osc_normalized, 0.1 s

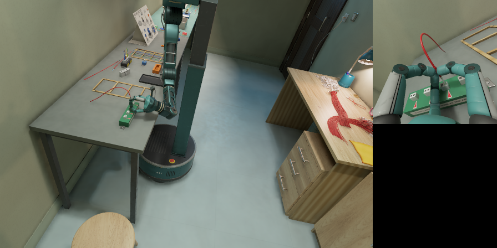R 209 389 888, 100 0 -5, -5 -52 -85, 3, tips 0 -8 136, 12 7 136, -7 4 136. Base. Camera -119 1406 1620, -1 -78 -62, -98 -12 16

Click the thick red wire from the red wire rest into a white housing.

[0.001, 0.000, -0.008, 0.000, 0.000, 0.000, 1.00, 0.000, 0.000, 0.000, 0.000, 0.000, 0.000, 0.000, 0.000, 0.000, 0.000, 0.000, 0.000]
